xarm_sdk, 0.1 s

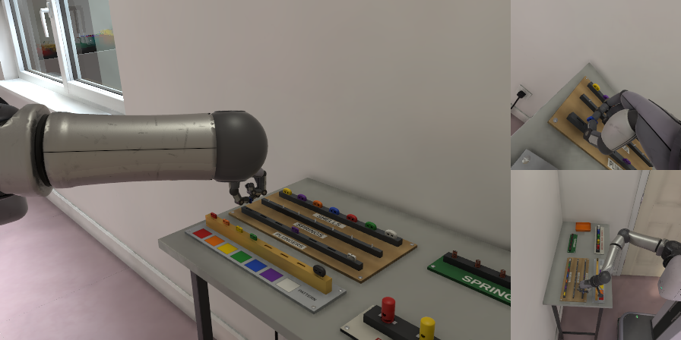R 538 -7 817, 10 0 -99, 99 -4 10, 0, tips 15 32 90, 16 45 92, 5 37 57, -8 35 51. Base. Camera 8 -771 1265, 54 75 -38, 80 -60 -5
arm.set_servo_cartesian([537.9, -7.1, 817.3, 174.2, 0.0, 87.9])
arm.set_gripper_position(0)
arm.move_thumb(14.8, 31.6, 90.3)
arm.move_index(15.7, 44.5, 91.9)
arm.move_middle(5.4, 36.6, 57.1)
arm.move_ring(-8.3, 34.9, 50.5)
base.move(0.0, 0.0, 0.0)

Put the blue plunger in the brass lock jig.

arm.set_servo_cartesian([521.8, -42.6, 824.5, 174.2, 0.0, 87.9])
arm.set_gripper_position(3)
arm.move_thumb(15.3, 33.6, 89.5)
arm.move_index(15.8, 42.9, 90.4)
arm.move_middle(5.3, 36.6, 56.9)
arm.move_ring(-8.3, 34.9, 50.4)
base.move(-0.1, -0.1, 0.0)
